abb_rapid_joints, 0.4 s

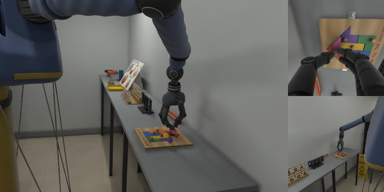R joints 94 70 -116 116 -61 -10 -31, 624 -450 928, 12 9 -99, -96 28 -9, 10, tips 0 -17 178, 15 10 177, -15 21 178. Torso joints 838. Base. Camera -13 -1251 1321, 49 84 -25, 87 -49 5
MoveAbsJ [93.7,70.0,-115.9,116.0,-60.8,-10.1,-31.5], vmax, fine, tool0;
g_MoveTo 9.7;
Set_thumb [0.0,-16.8,177.9];
Set_index [15.2,10.4,176.9];
Set_middle [-15.2,20.5,177.9];
Set_torso [838.2];
Set_base [0.0,0.0,0.0];

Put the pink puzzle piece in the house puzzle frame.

MoveAbsJ [91.6,69.7,-116.2,115.4,-58.5,-11.8,-32.4], vmax, fine, tool0;
g_MoveTo 0.0;
Set_thumb [0.0,-13.0,176.8];
Set_index [15.2,5.8,175.3];
Set_middle [-15.2,20.9,178.0];
Set_base [0.0,-0.1,-0.1];
